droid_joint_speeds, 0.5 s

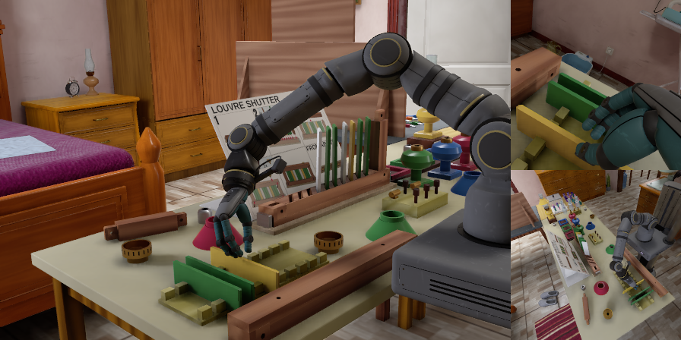R joints 3 53 34 82 20 55 -70, 425 281 71, -40 3 -91, 7 100 0, 13, tips 12 26 104, 20 52 105, 5 52 105. Torso joints 518. Base. Camera -262 1008 479, 64 -72 -25, -75 -66 -3

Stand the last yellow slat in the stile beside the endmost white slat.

[-0.01, 0.07, -0.01, -0.01, -0.01, -0.05, -0.04, 0.83, 0.000, 0.000, 0.000, 0.000, 0.000, 0.000, 0.000, 0.000, 0.000, 0.000, 0.000, 0.000, 0.000]
